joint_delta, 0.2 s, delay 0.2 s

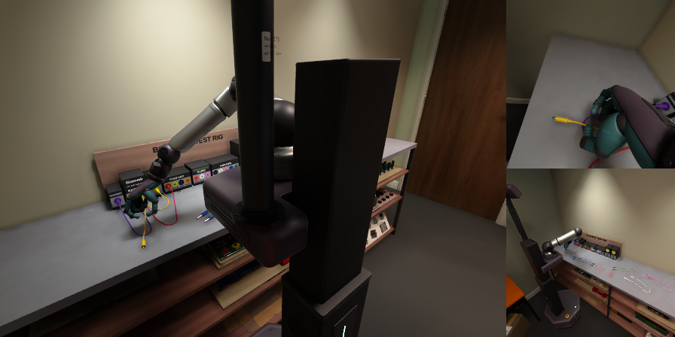R joints 20 79 55 97 -43 21 -21, 441 280 69, -32 9 -94, 39 92 -4, 10, tips 17 29 107, 18 65 108, 7 43 74, -10 40 66, -21 39 59. Torso joints 807. Base. Camera -328 346 515, 76 -52 -38, -58 -82 -3

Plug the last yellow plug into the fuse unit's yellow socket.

R488610537434478585359501t500500500i500500500m500500500l500500500 B500500500
